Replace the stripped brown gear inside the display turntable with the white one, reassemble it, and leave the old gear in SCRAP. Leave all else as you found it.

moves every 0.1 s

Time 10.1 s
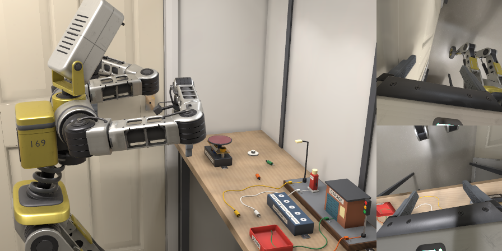C520 R499671666500600500468500595110e504624595 L405671763500600500532500405110e465627724

hold
R502500496 L500498498
R505501489500501500500 L501496496
R509502479500504500500 L503491492
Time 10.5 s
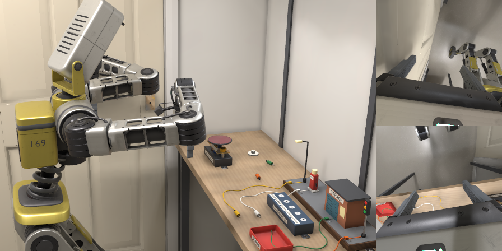C520 R500671663500600500469500595110e504625593 L406670762500600500532500405110e465627723

R513502469500509500500 L504485488
R516502464500513500500 L505479482
R516503464500516500500 L506474478
R515503466500518500500 L506474478
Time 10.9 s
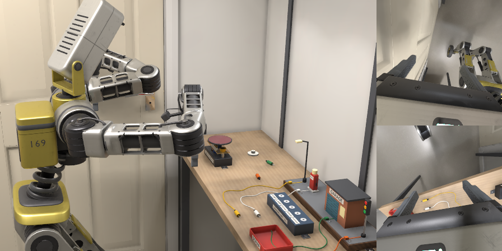C520 R507672648500600500490500599110e503626578 L408660754500600500532500405110e466622716

R514502467500518500500 L505477480
R514502467499518500500 L504483484
R514503467499518500500 L503489490
R514503467500518500500 L502495496
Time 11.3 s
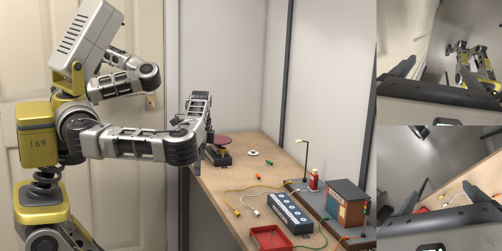C520 R513673634500600500517500599110e498628565 L410653748500600500532500405110e467618709

R515502467500518500500 L501498499
R515502467500518500500
R515502467500518500500e486499477
R514502467500518500500
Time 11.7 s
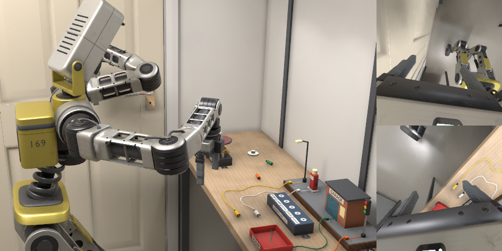C520 R518674621500600500540500592110e492629554 L410653748500600500532500405110e467618709

R514502467500518500500
R515503466499518500500
R515503465499517500500
R514503467500513500500
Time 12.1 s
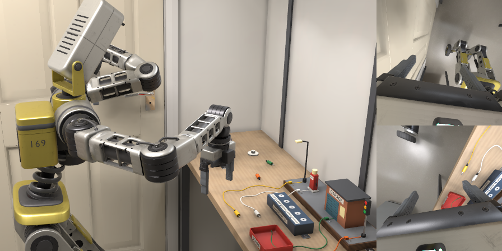C520 R526676604500600500565500576110e486630546 L410653748500600500532500405110e467618709

R513502471500509500500
R510501479500505500500
R506501486
R503500493500507500500
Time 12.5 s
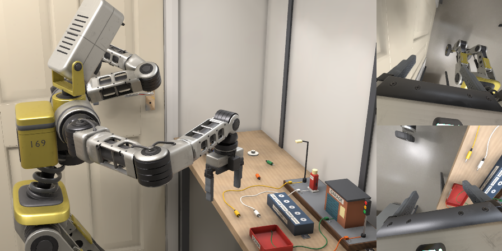C520 R529676596500600501571500571110e483631542 L410653748500600500532500405110e467618709

R502500498499518500500
R501500500499532500500
R500500501500544500500e499498499
R500500500500551500500
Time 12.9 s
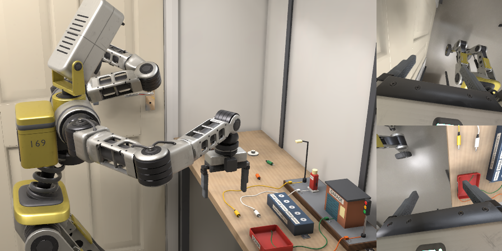C520 R530676596500600500597500525110e483630542 L410653748500600500532500405110e467618709

R500500500500553500500
R500500500500553500500
R499500500500554500500
R499500500500554500500e499496500
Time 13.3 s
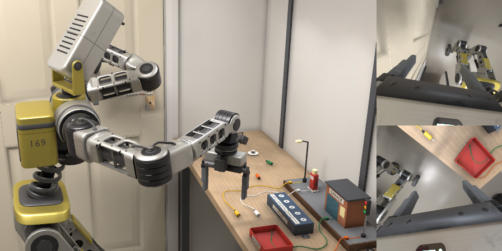C520 R529676595500600500585500447110e482631542 L410653748500600500532500405110e467618709

R500500500500554500500
R501499500500554500500
R500500500500553500500
R500500500499553500500
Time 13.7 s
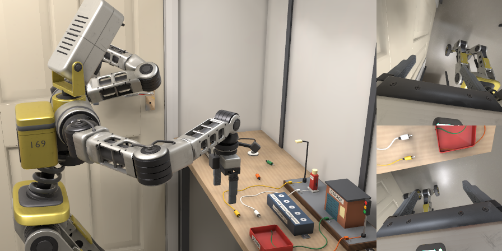C520 R529676595500600500521500402110e482630541 L410653748500600500532500405110e467618709

R500500500499554500500
R500500500500554500500
R500500500500553500500
R500500500500546500500e500498500
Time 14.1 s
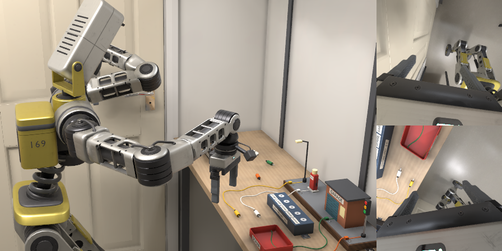C520 R529676595500600500445500416110e482630542 L410653748500600500532500405110e467618709

R500500500500536500500
R500500500500522500500
R500501500500509500500
hold
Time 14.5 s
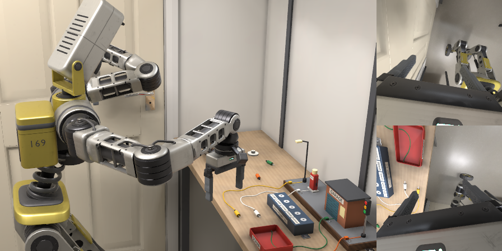C520 R530676596500600500424500434110e482630542 L410653748500600500532500405110e467618709

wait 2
B501500503
B502500510
B504500520
B506500531
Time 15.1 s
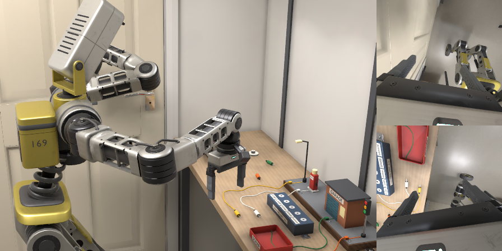C520 R531676598500600500426500433110e486630544 L408653748500600500534500406110e466618711

R500500501 L499500500 B508500541
B510501549
R500500501 B512501557
B513501564
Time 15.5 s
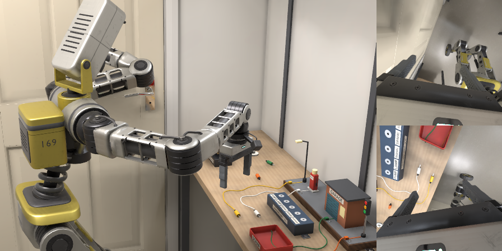C520 R540676621500600500437500422110e504630560 L396653749500600500548500412110e459618722

R501500501 B514501570
B515501574
L499501500 B516501577
B516501579
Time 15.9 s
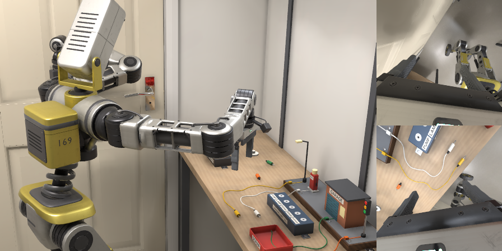C520 R548676656500600500456500410110e526630588 L378653749500600500566500425110e446618735

B516501580
B516501579
B516501576
B515501573
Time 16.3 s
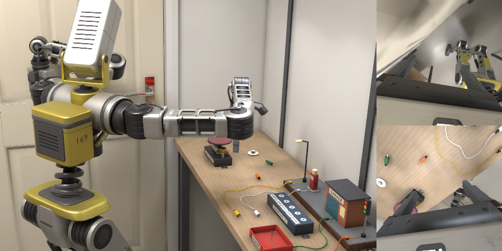C520 R547676693500600500479500402110e542630622 L360653743500600500582500443110e429618747

B514501568
B512501562
B511501554
L500500500 B509500546
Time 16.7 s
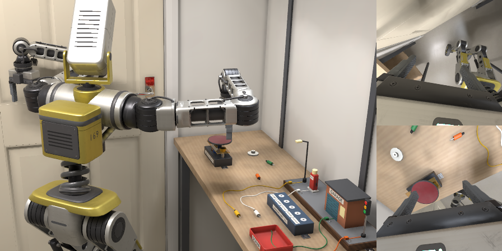C520 R540676723500600500498500400110e548630652 L347653736500600500591500460110e414618753

R500500499 B508500537
L501499501 B506500528
B504500518
B501500508
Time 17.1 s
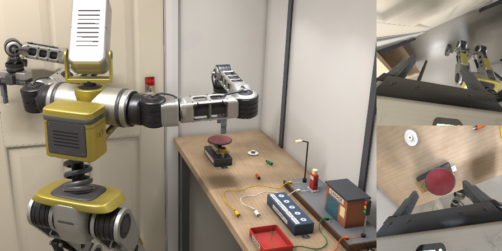C520 R535676736500600500507500400110e549630666 L341653732500600500595500468110e407618754

R501500499
hold
hold
R500500500
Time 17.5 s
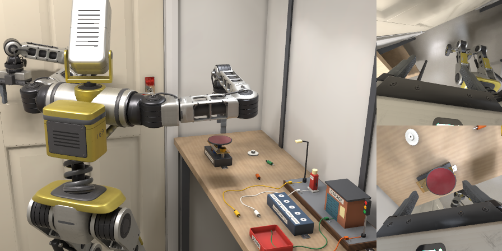C520 R535676736500600500507500400110e549630666 L341653732500600500595500468110e407618754

hold
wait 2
R499506499
R498512497
R498521497
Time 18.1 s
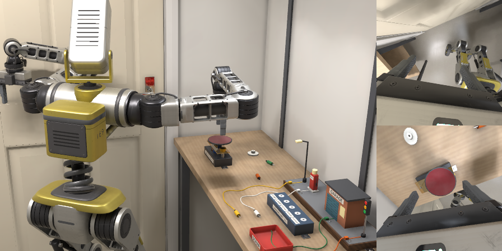C520 R534679735500600500507500400110e549631665 L341653732500600500595500468110e407618754

R498526498
R499524499
R500518500
R500513500
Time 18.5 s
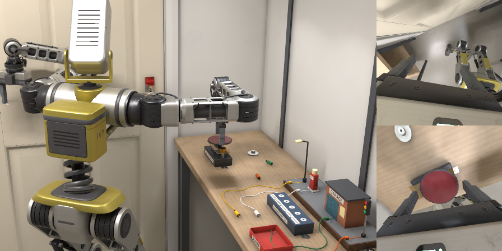C520 R534688735500600500507500400110e550633664 L341653732500600500595500468110e407618754

R500509500
hold
R500501500
R500500500500500500460
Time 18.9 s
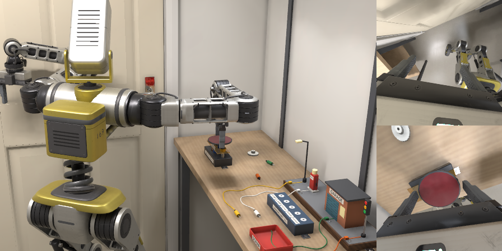C520 R534691735500600500507500400110e550634664 L341653732500600500595500468110e407618754

R500500500500500500460
R500499500500500500460
R500499500500500500490
R500500500500500500490
R500500500500500500490
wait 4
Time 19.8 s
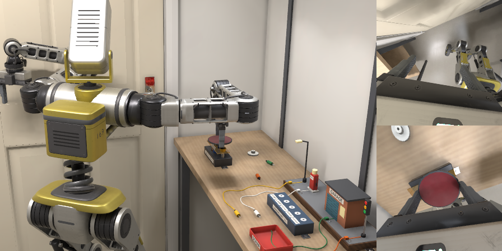C520 R534691734500600500507500400093e550634664 L341653732500600500595500468110e407618754

R500493500
R500487499
R501483495
R502483488
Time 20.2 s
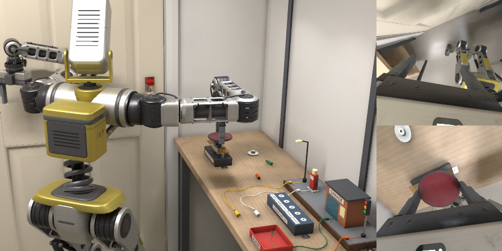C520 R534686734500600500507500400093e550633663 L341653732500600500595500468110e407618754

R505487474
R508494460
R510502453
R509509453
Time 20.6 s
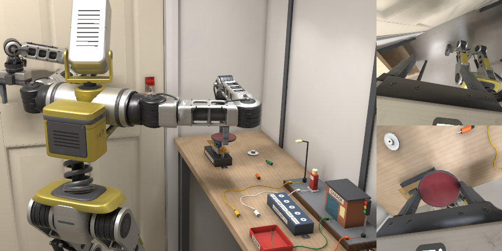C520 R537683718500600500507500400093e550633647 L341653732500600500595500468110e407618754

R508516457
R507522462
R506529470
R505534477
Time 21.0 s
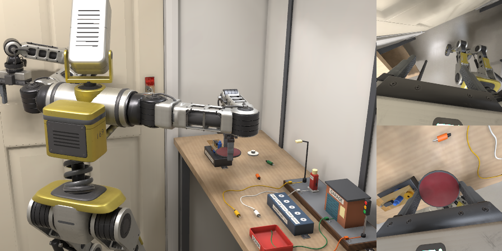C520 R540693702500600500507500400093e545633630 L341653732500600500595500468110e407618754

R503534486
R502532492
R501526497
R500519499
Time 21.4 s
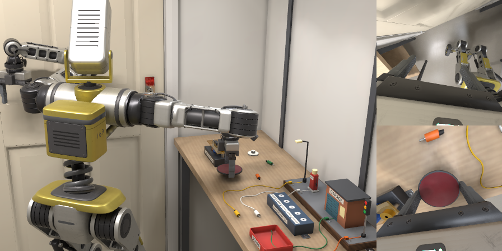C520 R541707698500600500507500400093e545633628 L341653732500600500595500468110e407618754

R500512500
R500508501500500500517
R500504501
hold
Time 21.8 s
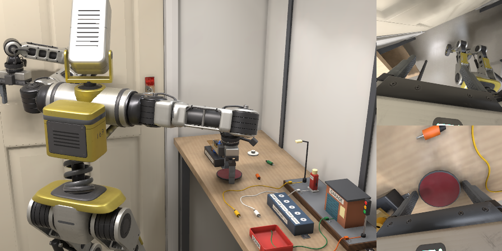C520 R541711698500600500507500400110e545633629 L341653732500600500595500468110e407618754

hold
hold
hold
R500493500
R500486500
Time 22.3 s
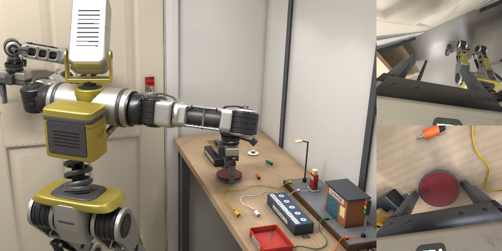C520 R541709698500600500507500400110e545633629 L341653732500600500595500468110e407618754

R500477501500504500500
R500472503500508500500e499502495
R499472505500512500500e501502499
R498474508500516500460e502501504
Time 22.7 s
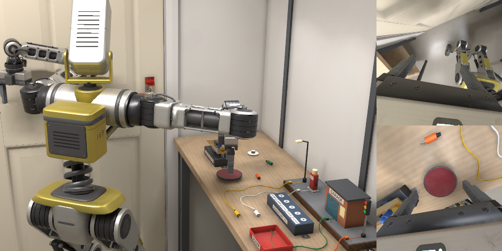C520 R541700698500600500499500400110e544634627 L341653732500600500595500468110e407618754

R497477512500518500460e504500510
R497481515500519500460
R497484518500519500464
R497487521500518500500
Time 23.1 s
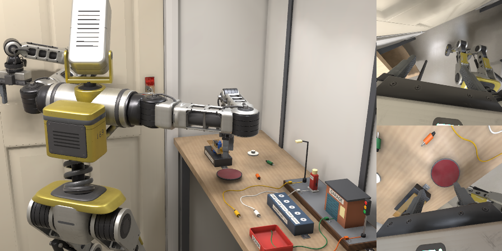C520 R540690705500600500468500405070e546634633 L341653732500600500595500468110e407618754

R496490523500518500500
R496493525500518500500
R496496525500518500500
R496498525500518500500e505497526
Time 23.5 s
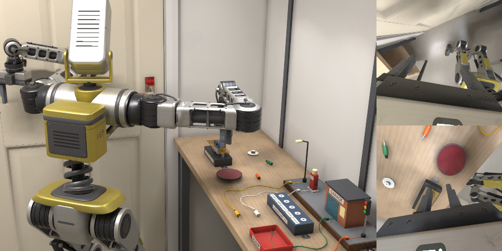C520 R538686716500600500444500417034e549634644 L341653732500600500595500468110e407618754

R495502525500516500500e503496526 Le500499500
R496505523500512500500
R498506515500507500500
R499506507
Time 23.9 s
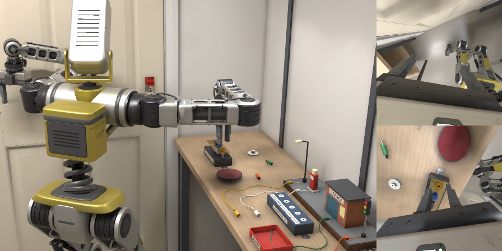C520 R537687724500600500430500429034e550633654 L341653732500600500595500468110e407618754

R499504502
hold
hold
R500505499
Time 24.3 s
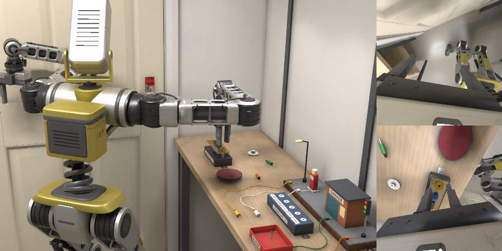C520 R536689725500600500429500429034e550633655 L341653732500600500595500468110e407618754

R500511499
R500514500
R501514500
R501512500
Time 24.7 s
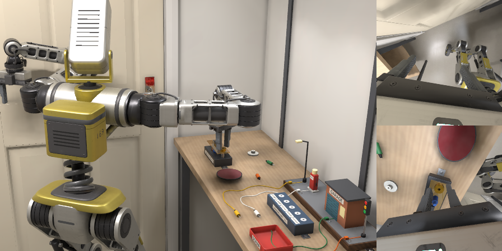C520 R536694725500600500429500429034e550634655 L341653732500600500595500468110e407618754

R500508500
hold
hold
R500500500500500500466
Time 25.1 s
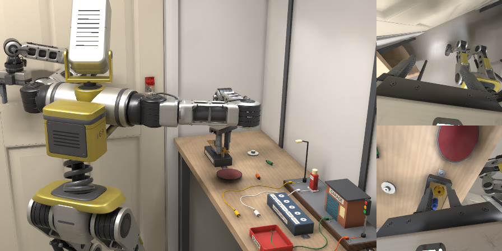C520 R536696725500600500429500429034e550635655 L341653732500600500595500468110e407618754

hold
hold
hold
R500500500500497500500
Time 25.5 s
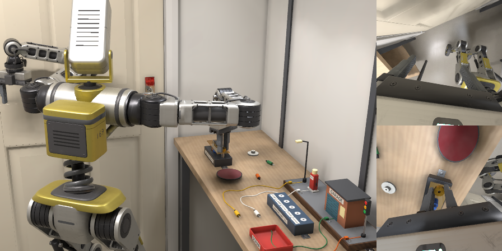C520 R536696725500600500430500429024e550635655 L341653732500600500595500468110e407618754

R500500500500482500500
R500500500500465500500
R500500500500453500500
R500500500500447500500
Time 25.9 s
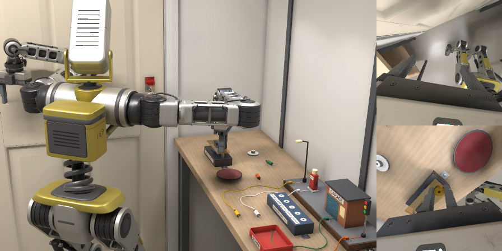C520 R536696725500600500478500403024e550635655 L341653732500600500595500468110e407618754

R500500500500445500500
R500500500500444500500e501498500
R500500500500444500500
R500500500500445500500
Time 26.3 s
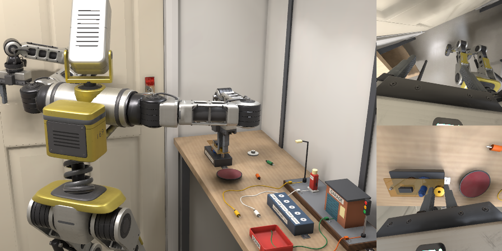C520 R536696725500600500557500418024e550635655 L341653732500600500595500468110e407618754

R500500500500445500500
R500500500500444500500
R500500499500444500500
R500500499500444500500e501497501
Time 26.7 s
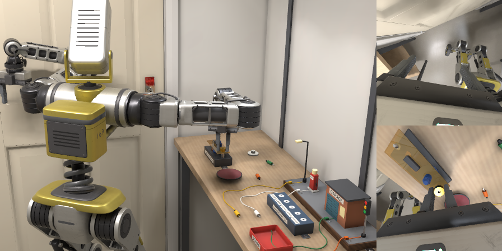C520 R536696725500600500599500487024e550635655 L341653732500600500595500468110e407618754

R500501499500445500500
R500501499500445500500
R500501499500444500500
R500501499500444500500
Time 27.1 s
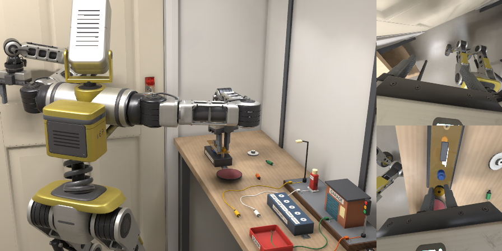C520 R536696725500600500576500565024e550635655 L341653732500600500595500468110e407618754

R500501499500444500500
R500501500500445500500
R500501500500445500500
R500501500500444500500e501497501
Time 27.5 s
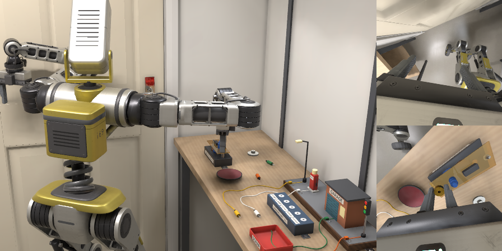C520 R536696725500600500504500600024e550635655 L341653732500600500595500468110e407618754

R500501500500444500500
R500501500500445500500
R500501500500445500500
R500501500500445500500
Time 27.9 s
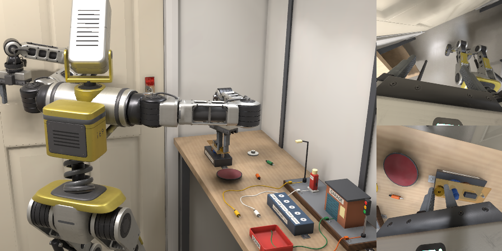C520 R536696725500600500429500570024e550635655 L341653732500600500595500468110e407618754

R500501500500449500500
R500501500500456500500
R500501500500474500500
R500501500500491500500
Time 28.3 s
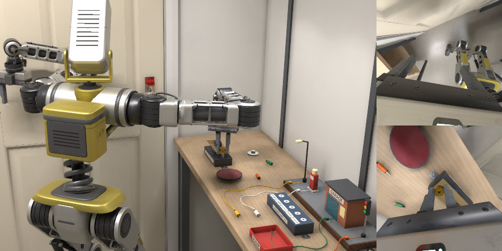C520 R536696725500600500403500526024e550635655 L341653732500600500595500468110e407618754

hold
hold
R500501500500500500510
R500501500500500500507
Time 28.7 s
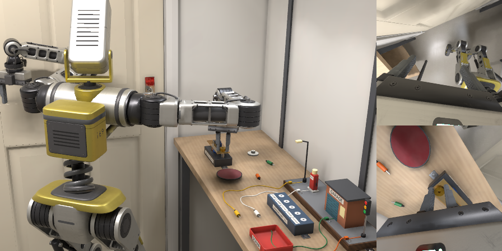C520 R536696725500600500403500525034e550635655 L341653732500600500595500468110e407618754

hold
hold
R500500500500504500500
R500500500500519500500
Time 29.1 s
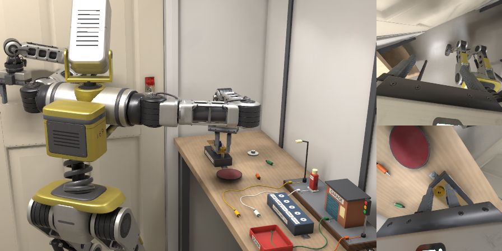C520 R536696725500600500405500531031e550635655 L341653732500600500595500468110e407618754

R500500500500535500500e501497500
R500499500500547500500
R500499501500553500500
R500500500500555500500
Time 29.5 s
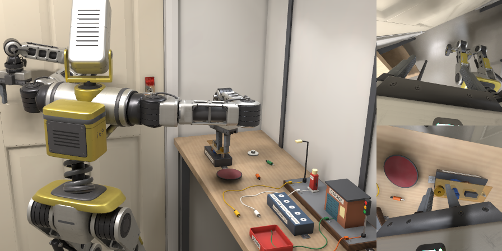C520 R536696725500600500448500586031e550634655 L341653732500600500595500468110e407618754

R500500500500555499500
R500501500500556500500
R500501500500556500500
R500500500500555500500e501498500
